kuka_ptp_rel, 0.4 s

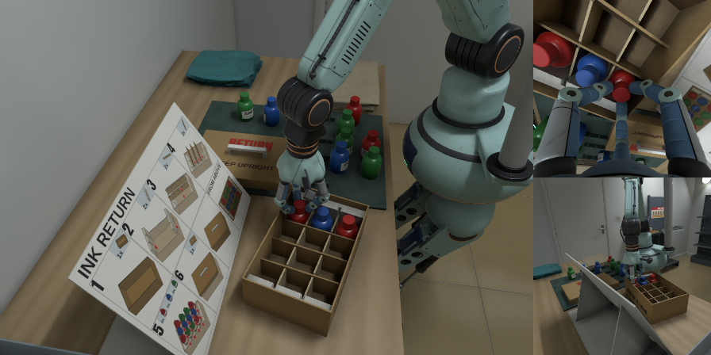R joints -43 32 105 -6 39 62, 346 341 87, 0 1 -100, 97 -24 -1, 26, tips 0 -23 146, 18 10 146, -17 9 146. Torso joints 297. Base. Camera 304 931 732, 13 -71 -69, -98 -17 -1

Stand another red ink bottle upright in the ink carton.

PTP_REL {A1 0.01, A2 -2.93, A3 -0.33, A4 0.37, A5 3.21, A6 -0.51}
GRIP(27.7)
SET_thumb({thumb_x 0.0, thumb_y 1.5, thumb_z 0.1})
